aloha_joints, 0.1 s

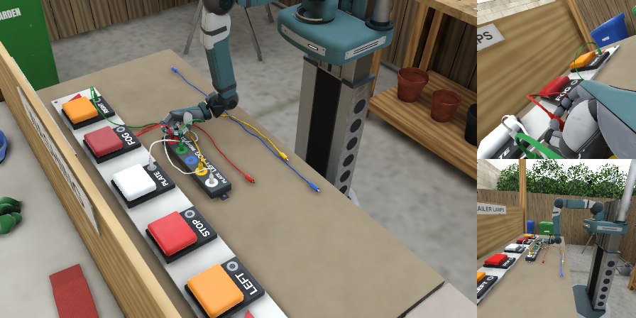R joints 8 80 109 -86 81, 608 -46 61, 83 48 -28, 49 -87 -2, 0, tips 18 35 106, 18 56 108, 7 45 63. Torso joints 779. Base. Camera 1110 1033 1005, -43 -60 -67, -81 59 0
[0.148, 1.399, 1.906, -1.499, 1.411, 0.00, 0.018, 0.035, 0.106, 0.018, 0.056, 0.108, 0.007, 0.045, 0.063, 0.779, 0.000, 0.000, 0.000]

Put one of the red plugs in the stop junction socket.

[0.147, 1.411, 1.894, -1.500, 1.412, 0.00, 0.020, 0.055, 0.094, 0.024, 0.035, 0.091, 0.007, 0.045, 0.063, 0.779, 0.000, 0.000, 0.000]
